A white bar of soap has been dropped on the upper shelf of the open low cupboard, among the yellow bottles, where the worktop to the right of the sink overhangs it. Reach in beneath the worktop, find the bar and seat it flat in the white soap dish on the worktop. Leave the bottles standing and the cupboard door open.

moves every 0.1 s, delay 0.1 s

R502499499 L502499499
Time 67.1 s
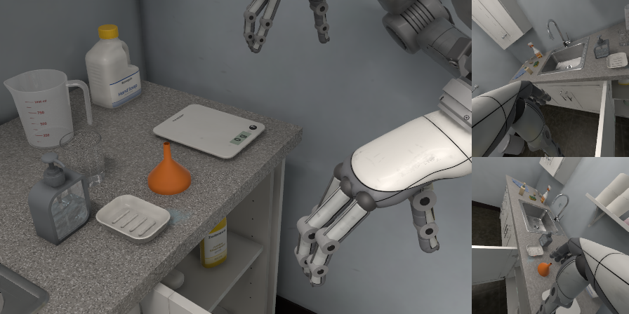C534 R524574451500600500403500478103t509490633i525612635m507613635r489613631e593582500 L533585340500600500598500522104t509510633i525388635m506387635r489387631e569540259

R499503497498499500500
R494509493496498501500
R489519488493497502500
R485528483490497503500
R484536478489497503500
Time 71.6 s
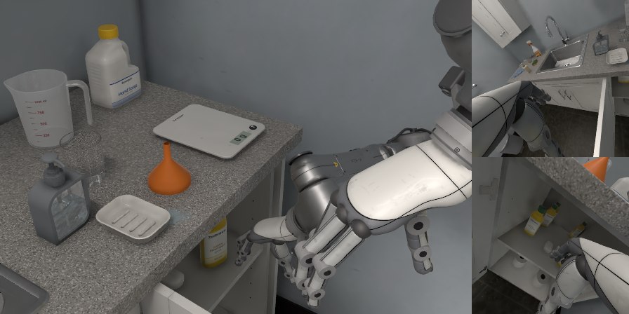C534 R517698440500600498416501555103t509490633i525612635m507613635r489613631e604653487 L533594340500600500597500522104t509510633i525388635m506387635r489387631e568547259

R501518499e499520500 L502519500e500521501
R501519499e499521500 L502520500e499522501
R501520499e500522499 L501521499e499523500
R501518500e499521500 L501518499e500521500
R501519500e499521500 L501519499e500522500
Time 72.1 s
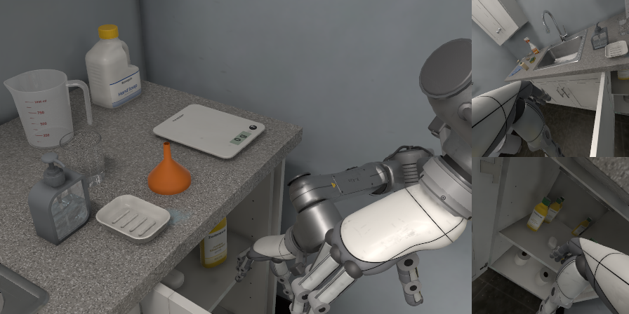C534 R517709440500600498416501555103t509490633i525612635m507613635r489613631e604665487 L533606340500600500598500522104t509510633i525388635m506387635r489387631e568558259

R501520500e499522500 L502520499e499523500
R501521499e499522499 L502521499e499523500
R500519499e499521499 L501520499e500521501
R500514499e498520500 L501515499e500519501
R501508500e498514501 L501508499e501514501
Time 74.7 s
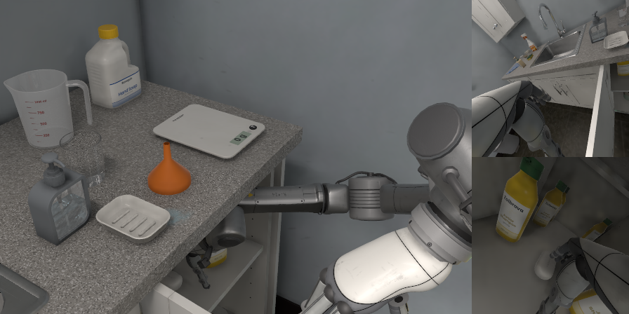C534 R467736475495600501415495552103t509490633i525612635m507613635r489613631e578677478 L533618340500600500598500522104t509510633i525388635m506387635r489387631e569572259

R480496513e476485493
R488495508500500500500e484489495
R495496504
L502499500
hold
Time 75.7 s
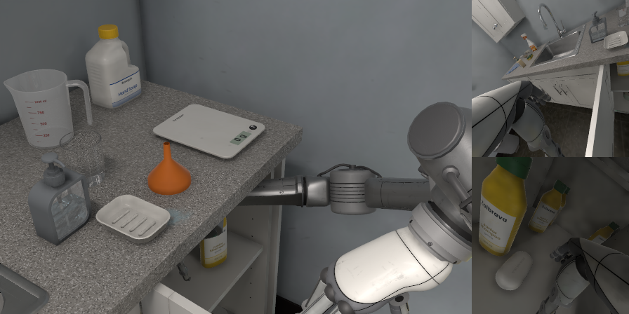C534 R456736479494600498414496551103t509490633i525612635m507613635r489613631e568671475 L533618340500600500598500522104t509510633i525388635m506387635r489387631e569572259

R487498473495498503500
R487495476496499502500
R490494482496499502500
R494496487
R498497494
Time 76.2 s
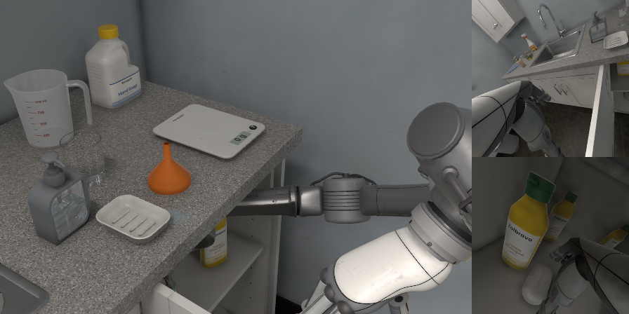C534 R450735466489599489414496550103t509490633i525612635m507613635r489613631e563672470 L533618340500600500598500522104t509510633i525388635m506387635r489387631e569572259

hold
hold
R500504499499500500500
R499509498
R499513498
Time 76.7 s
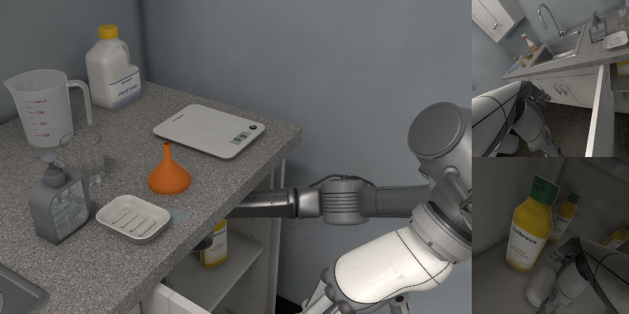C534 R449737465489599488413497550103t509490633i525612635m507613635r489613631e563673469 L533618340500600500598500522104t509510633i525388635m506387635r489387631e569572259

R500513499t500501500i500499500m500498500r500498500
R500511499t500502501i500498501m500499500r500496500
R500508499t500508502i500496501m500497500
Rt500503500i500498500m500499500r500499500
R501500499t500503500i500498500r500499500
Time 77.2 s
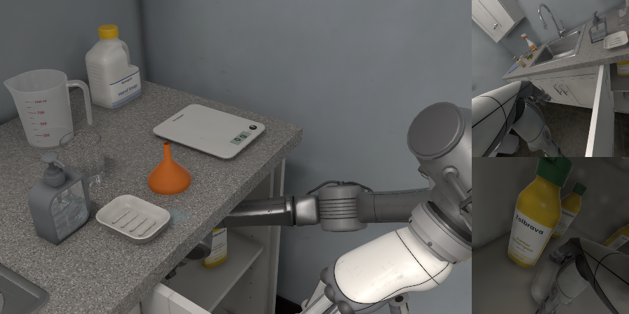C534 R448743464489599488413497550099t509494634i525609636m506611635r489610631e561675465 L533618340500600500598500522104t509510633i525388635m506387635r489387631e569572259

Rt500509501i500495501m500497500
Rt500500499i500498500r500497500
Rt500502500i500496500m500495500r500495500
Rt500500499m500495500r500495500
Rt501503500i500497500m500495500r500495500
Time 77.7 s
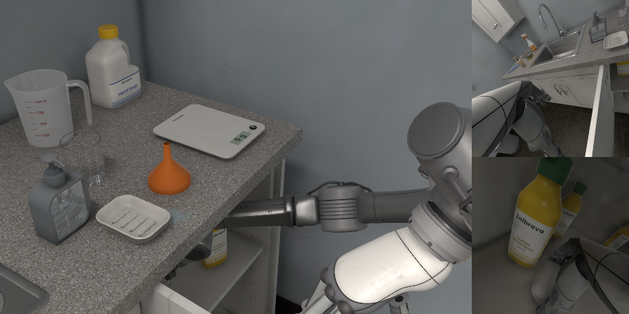C534 R448743464489599488413497550091t510498634i525604636m506606635r489606631e561675465 L533618340500600500598500522104t509510633i525388635m506387635r489387631e569572259

Rt501503500i500497500m500495500r500495500
Rt501504500i500497500m500495500r500495500
Ri500497500m500499500r500495500
Rt500499500i500497500m500501500r500495500
Rt500501500i500501500m500499500r500498500
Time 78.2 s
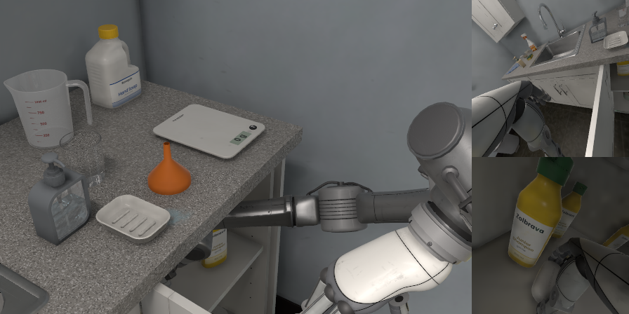C534 R448743464489599488413497550083t511501634i525600636m506602635r489598631e561675465 L533618340500600500598500522104t509510633i525388635m506387635r489387631e569572259

Rt500510501i500497500m500496500
Rt501520500i500493500m500494500
Rt501524500i499488501m500492500
R501497499t501522500r500499500
R501494499t500521499i499487501m500490500r500497500
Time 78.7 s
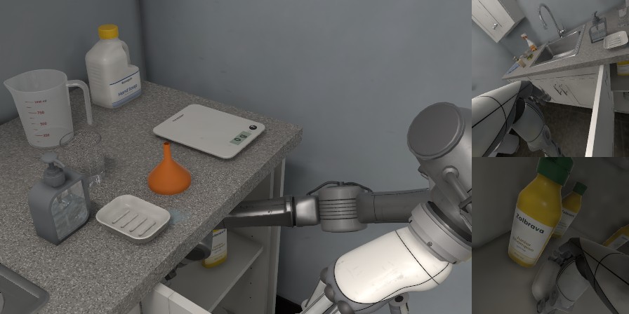C534 R448743464489599488413497550079t511505634i525600636m506602635r489597631e561675465 L533618340500600500598500522104t509510633i525388635m506387635r489387631e569572259

R501490500t500521499i499487500e499500499
R501486500t500521499r500496500e500499500
R501484499t500521499r500496500
R501488499t500521499
R501494500t500522499
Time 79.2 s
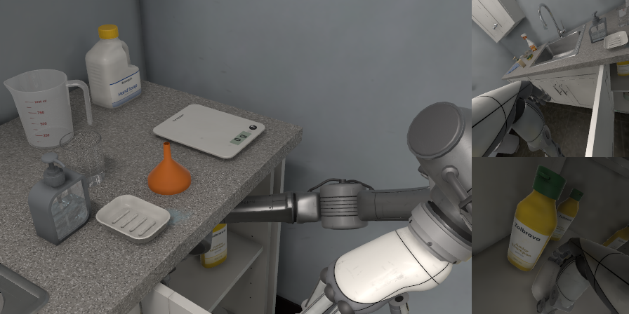C534 R448738464489599488413497550078t511504634i525598636m506600636r489595631e562674466 L533618340500600500598500522104t509510633i525388635m506387635r489387631e569572259

Rt500522499r500498500
Rt500522499
R502497499t500522499
R508496497t500522499
R515495495500500502500t499522499
R524492491500500503500t499522499
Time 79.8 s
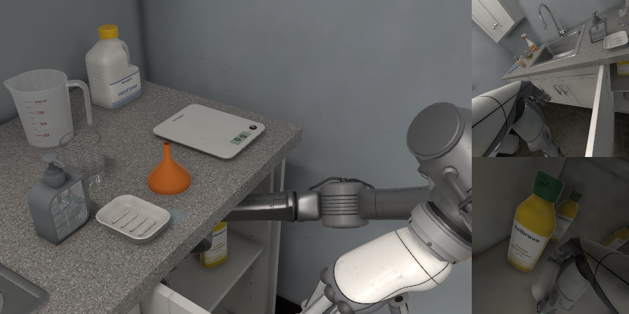C534 R449737464489599488413497550078t511504634i525598636m506600636r488595631e563674468 L533618340500600500598500522104t509510633i525388635m506387635r489387631e569572259

R533490487499499504500t499522499
R541484483499499504500t499522499e537506523
R545480479499499504500t499522499r501498500e538504523
R546475476499499503500t499522499e535500521
R544472475499498502500t499522499
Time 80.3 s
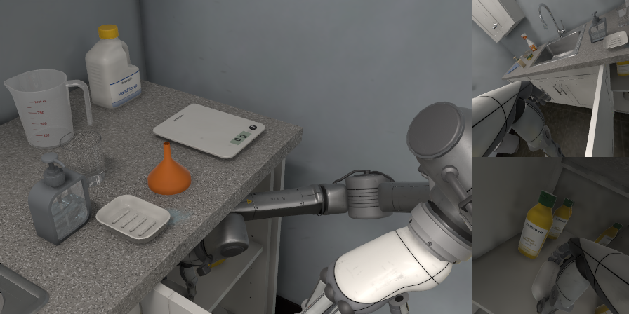C534 R466731457482598487414490549078t511504634i525598636m506600636r489595631e581676480 L533618340500600500598500522104t509510633i525388635m506387635r489387631e569572259

R540466474499498502500t499522499
R537463473t499522499
R502499499500500500500t501523499i499490500m500493499r500498500
R503498499500500500500t501523499
Rt501523499
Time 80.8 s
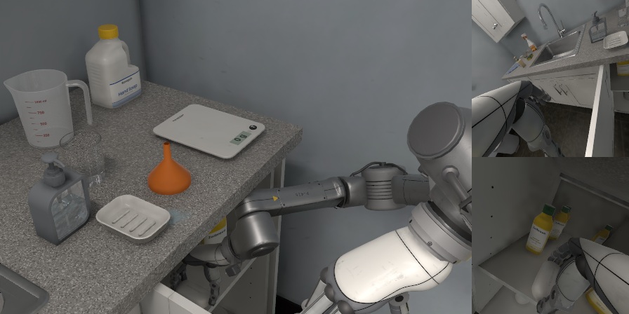C534 R478724450480597487413488548078t511504634i525598636m506600636r489595631e589675485 L533618340500600500598500522104t509510633i525388635m506387635r489387631e569572259

Rt501522499
Rt501522499i499489501
R501499499t501522499
R507503496499499502500t501522499
R514506492498498505500t501522499
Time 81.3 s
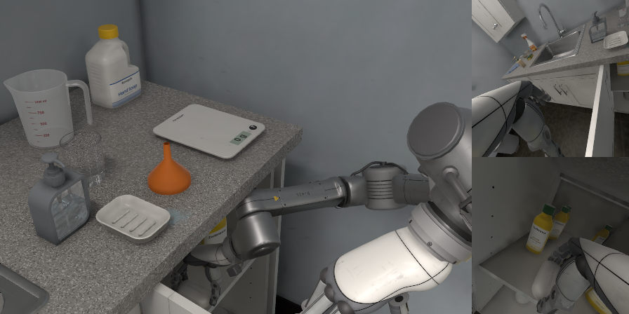C534 R478724450480597486413489548078t511505634i525598636m507601635r489595631e589675485 L533618340500600500598500522104t509510633i525388635m506387635r489387631e569572259

R523505487497497508500t501522499
R529500481496496508500t501522499
R532486476496497507500t501522499
R530472473497498505500t501522499e520502504
R526461473498498502500t501522499e509497504
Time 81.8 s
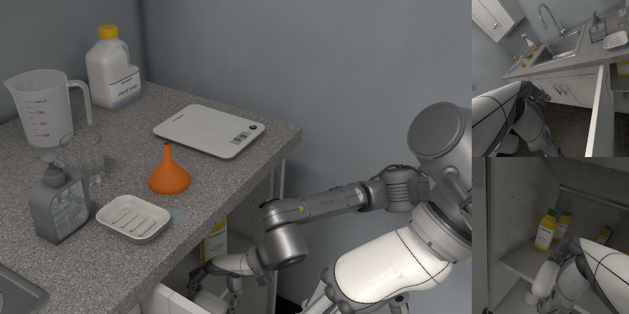C534 R489725442470593480412481544078t511505634i525598636m507601635r489595631e602678487 L533618340500600500598500522104t509510633i525388635m506387635r489387631e569572259

R522456475t501522499
R519453477500499498500t501522499m500492500
R517451478t501522499
R516450478501500498500t501522499e477486502
R515450478501500497500t501522499e473487499
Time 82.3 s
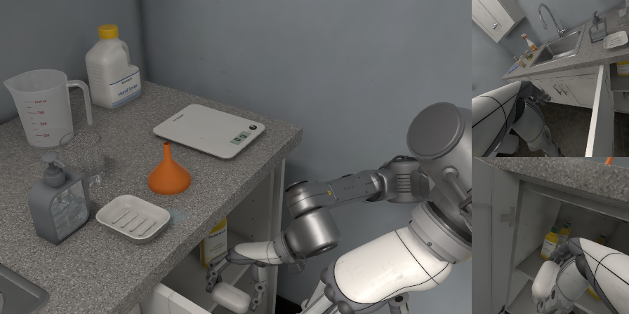C534 R501702429469592478412481543078t511505634i525598636m507601635r489595631e602673490 L533618340500600500598500522104t509510633i525388635m506387635r489387631e568572259

R515450478t501522499
R514449479501500499500t501522499
R512450479t501522499e462482493
R508448480501500499500t500522499e457479490
R502447482t500522499e457461495
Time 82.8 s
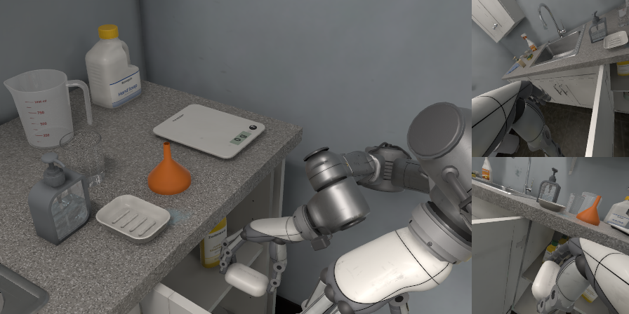C534 R508677418470593479412482543078t511505634i525598636m507601635r489595631e586665489 L533618340500600500598500522104t509510633i525388635m506387635r489387631e568572259

R497446485t500522499e461439499
R489446490501500499500t500522499e468434500
R482447495501501498500t500522499e473441496
R473451499501501497500t500522499e476455492
R465457503501501497500t500522499e478471489
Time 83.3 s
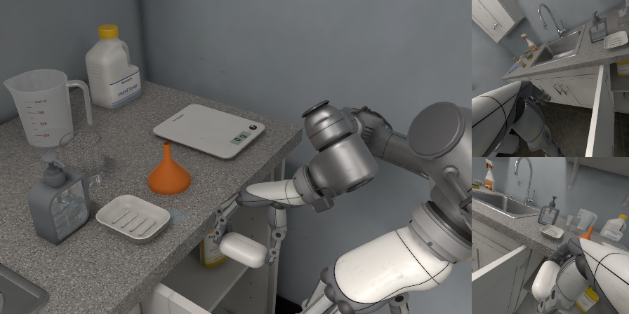C534 R504651412472594481412483544078t511505634i525598636m507601635r489595631e568638488 L533618340500600500597500522104t509510633i525388635m506387635r489387631e569572259

R458467507501501497500t500522499e478487485
R454475510501501496500t500522499
R451484511502502495500t500522499
R449489512502502495500t500522499
R450494513502503496500t500522499
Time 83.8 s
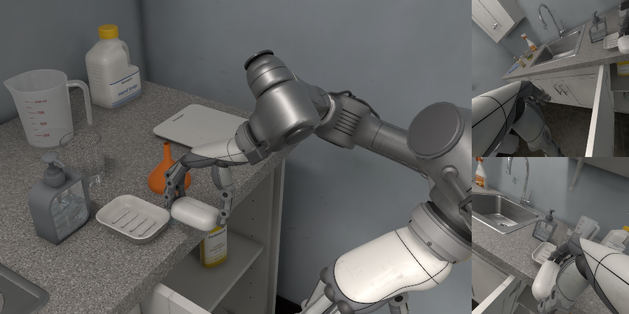C534 R482635416480597483412490546078t511505634i525598636m507601635r489595631e556628479 L533618340500600500598500522104t509510633i525388635m506387635r489387631e569572259

R453497513502503496500t500522499e478498477
R460498510502502497500t500522499i499489500e480500478
R469499508502502497500t500522499e484499482
R480500505t500522499
R488499503502501500500t500522499
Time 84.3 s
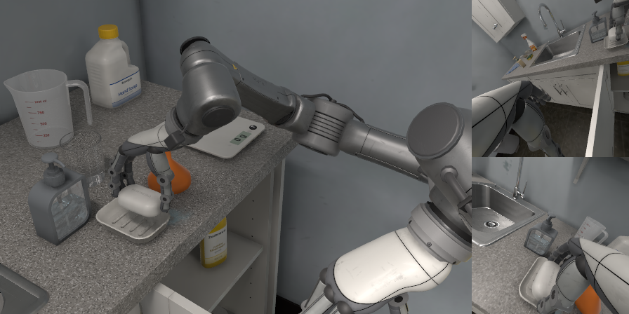C534 R459634422489598487413497549078t511505634i525598636m507601635r489595631e545625469 L533618340500600500598500522104t509510633i525388635m506387635r489387631e569572259

R495499501t500522499
Rt500522499
Rt500522499
Rt500522499
R501499499t500522499
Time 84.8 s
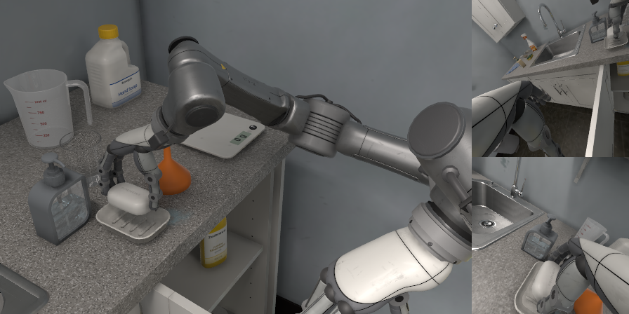C534 R456634423489599488413496549078t511505634i525598636m507601635r489595631e544625467 L533618340500600500598500522104t509510633i525388635m506387635r489387631e569572259

R501505499500501500500t500522499
R501511498500502500500t500522499
R501515498t500522499
R501515499t500522499
R502513499t500522499
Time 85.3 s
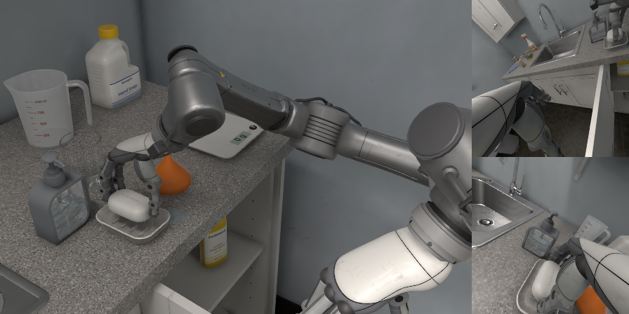C534 R455638423489599488414496551078t511505634i525598636m507601635r489595631e544627467 L533618340500600500598500522104t509510633i525388635m506387635r489387631e569572259

R502508499t500522499
R501504499t500522499
Rt500522499
Rt500522499
Rt500522499
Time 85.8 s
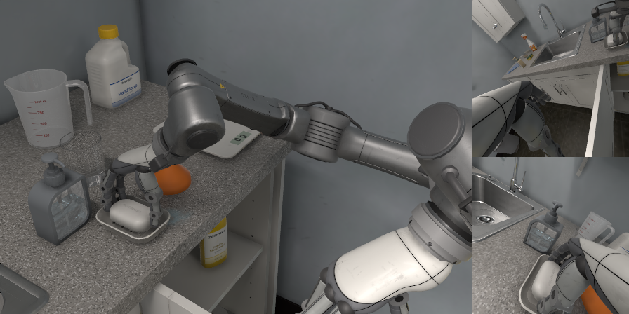C534 R455643423489599489414496551078t511505634i525598636m507601635r489595631e545629468 L533618340500600500598500522104t509510633i525388635m506387635r489387631e569572259

Rt500517500i499492501m500494500
Rt500506500i500497500m500498500r500499500
Rt500499500i500501500m500501500r500501500
hold
Ri500501500m500501500r500501500
Rt500500501i500501500m500501500r500501500
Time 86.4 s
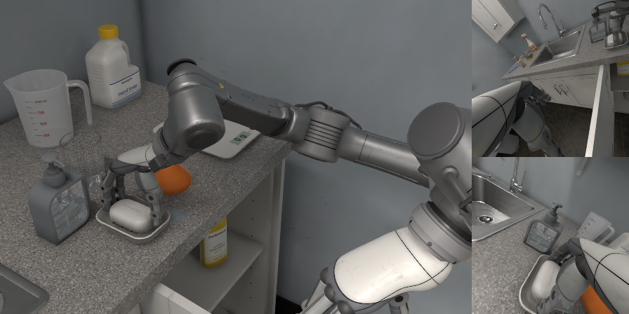C534 R455643423489599489414496551082t511502634i525600636m507602635r489596631e545629468 L533618340500600500598500522104t509510633i525388635m506387635r489387631e569572259

Rt500498500i500503500m500503500r500504500
Rm500503500
R502497499m500502500
R502490499m500501500
R502481499t499497500i500501500m500501500r500502500
R506472496t499493500i500505500m500504500r500508500e495491495
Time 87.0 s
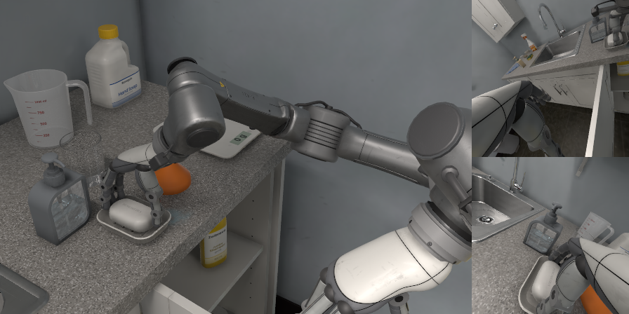C534 R456642423489599488414496551087t510500634i525603636m507605635r489600631e545628468 L533618340500600500598500522104t509510633i525388635m506387635r489387631e569572259

R513466492t499491499i499508500m500507500r500510500e494489493
R524470485500500500500t499493499i499505500r500509500e498484498
R532476480i499504499r500506500e504474505
R533483480e507474507
R529488483r500502500e506479505
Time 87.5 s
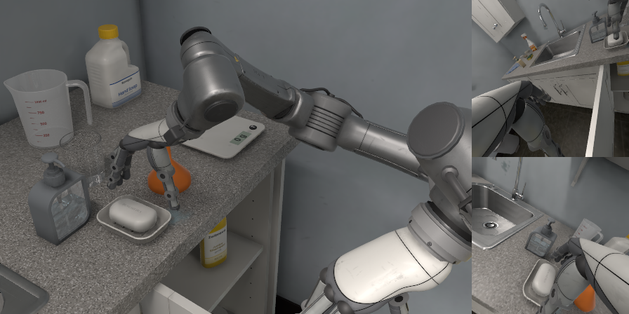C534 R464628418488599488414496551103t509490633i525611635m507612636r488611631e544619468 L533618340500600500598500522104t509510633i525388635m506387635r489387631e568572259

R521493488e504488503
R514494492e502489501
hold
R504498498
hold
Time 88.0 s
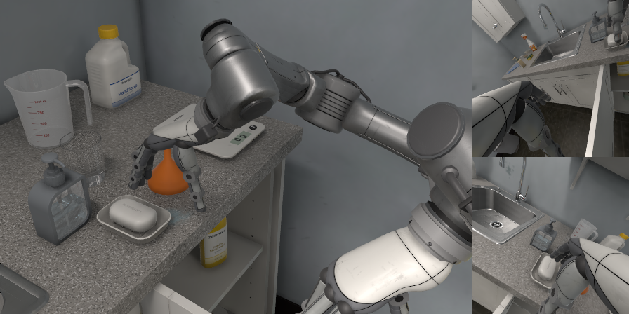C534 R474624412489599488414496551103t509490633i524612635m507612635r488613631e547612470 L533618340500600500598500522104t509510633i525388635m506387635r489387631e569572259

hold
R501499499
hold
hold
hold
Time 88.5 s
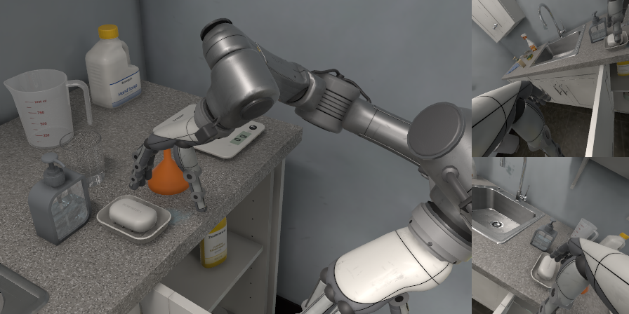C534 R474624412489599488414497551103t509490633i524612635m507612635r488613631e547612470 L533618340500600500598500522104t509510633i525388635m506387635r489387631e569572259

hold
hold
hold
hold
hold
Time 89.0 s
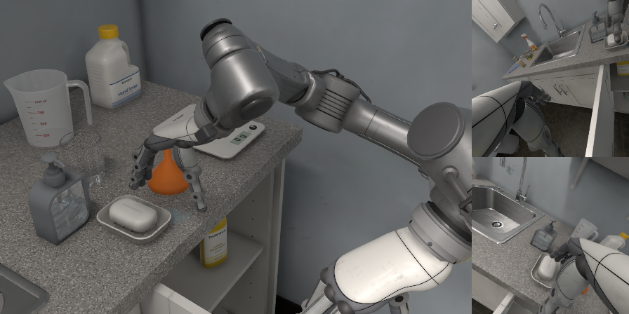C534 R474624412489599488414497551103t509490633i524612635m507612635r488613631e547612470 L533618340500600500598500522104t509510633i525388635m506387635r489387631e569572259

done
